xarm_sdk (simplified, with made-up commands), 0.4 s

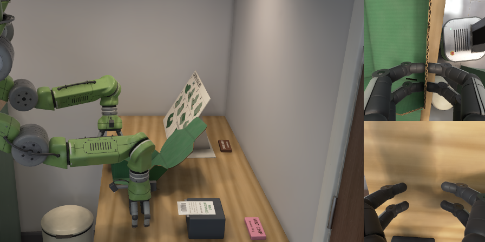R 466 -220 22, 0 0 -100, 14 99 0, 55, tips 18 -36 137, 18 36 136, -18 36 136, -18 -36 136. L 448 150 83, -3 -29 -96, -99 13 -1, 0, tips 19 9 129, 18 -5 129, -18 -6 130, -18 9 130. Base. Camera 161 -1429 861, 31 87 -37, 95 -32 4
right.set_servo_cartesian([465.6, -219.8, 22.5, -179.8, 0.0, 172.0])
right.set_gripper_position(374)
right.move_thumb(18.3, -35.9, 136.6)
right.move_index(18.4, 35.6, 136.1)
right.move_middle(-18.4, 36.3, 135.7)
right.move_ring(-18.4, -36.1, 135.8)
left.set_servo_cartesian([448.0, 149.6, 82.8, -179.7, -16.9, -97.4])
left.set_gripper_position(0)
left.move_thumb(18.9, 9.0, 129.3)
left.move_index(18.4, -5.2, 129.5)
left.move_middle(-18.4, -5.9, 129.5)
left.move_ring(-18.4, 8.7, 129.8)
base.move(0.0, 0.0, 0.0)

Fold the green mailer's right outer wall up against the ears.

right.set_servo_cartesian([467.3, -207.9, 24.8, -179.9, 0.0, 172.0])
right.set_gripper_position(373)
right.move_index(18.4, 35.5, 135.6)
right.move_middle(-18.4, 36.3, 136.6)
right.move_ring(-18.4, -36.3, 135.8)
left.set_servo_cartesian([446.4, 140.3, 58.5, -179.7, -9.7, -97.4])
left.set_gripper_position(2)
left.move_thumb(18.8, -0.1, 124.0)
left.move_index(18.4, 17.8, 107.6)
left.move_middle(-18.4, 17.0, 108.8)
left.move_ring(-18.4, -14.7, 113.6)
base.move(0.0, -0.1, 0.0)
